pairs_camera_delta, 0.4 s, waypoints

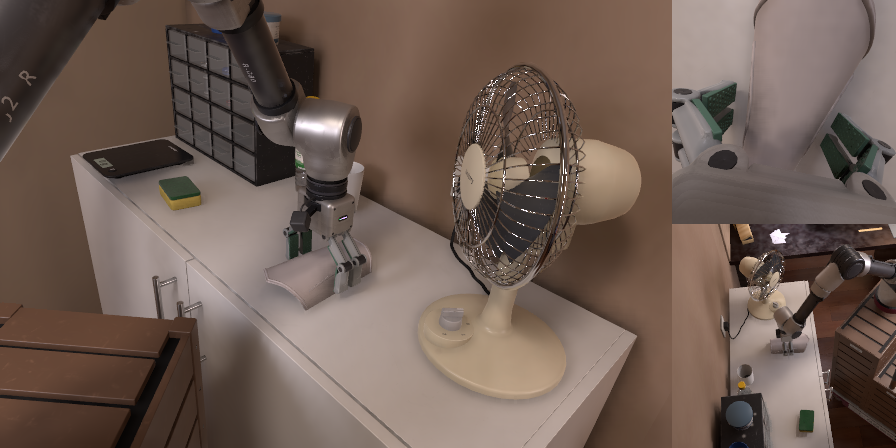R -24 78 827, -6 88 48, -68 -39 63, 112. Camera 489, 7 -87 -48

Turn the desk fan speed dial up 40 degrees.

position x=+14 y=-44 z=-37 rotation rx=+1.3 ry=+6.2 rz=-0.4
